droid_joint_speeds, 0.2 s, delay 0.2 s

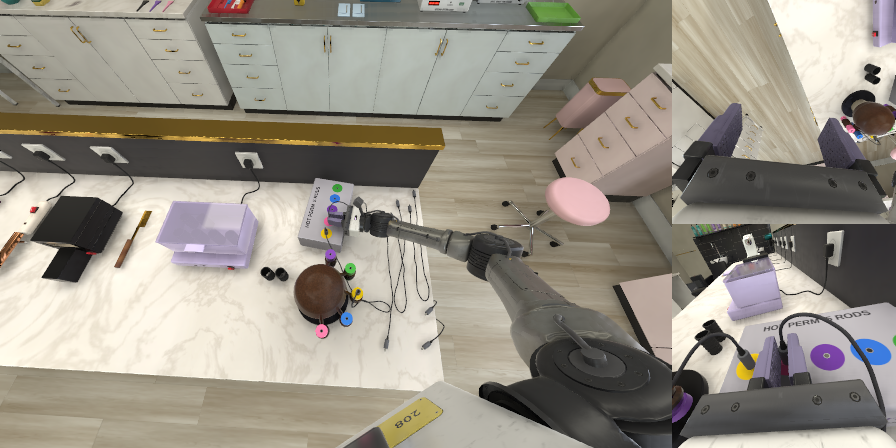R joints 28 39 -61 76 1 26 -137, 554 -176 111, 60 79 -11, 80 -61 0, 13. L joints 32 113 -27 128 109 -84 51, 300 470 479, 0 0 -100, 42 -91 0, 94. Torso joints 572. Base. Head -26 64. Camera 216 -27 820, 40 -19 -90, -44 -90 0

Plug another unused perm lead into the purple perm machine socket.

[0.00, 0.00, 0.00, 0.00, 0.00, 0.00, 0.00, 0.71, 0.00, 0.00, 0.00, 0.00, 0.00, 0.00, 0.00, 0.00, 0.000, 0.000, 0.000, 0.00, 0.00, 0.00]
